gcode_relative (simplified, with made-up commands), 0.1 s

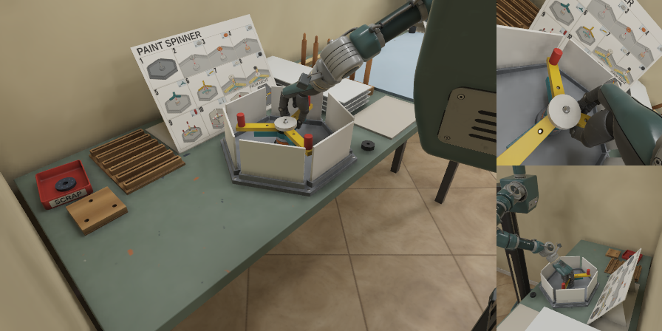R 441 -329 67, 4 1 -100, 98 -21 4, 21, tips 14 31 124, 23 66 127, 4 69 129, -10 43 56, -23 47 103. Base. Camera 69 386 529, 47 -64 -60, -82 -57 -5

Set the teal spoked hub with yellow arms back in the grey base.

G91 G1 X-0.3 Y-0.2 Z-1.9 A0.0 B0.0 C0.0 S6.9
M100 (little) 0.5 -2.1 -0.6
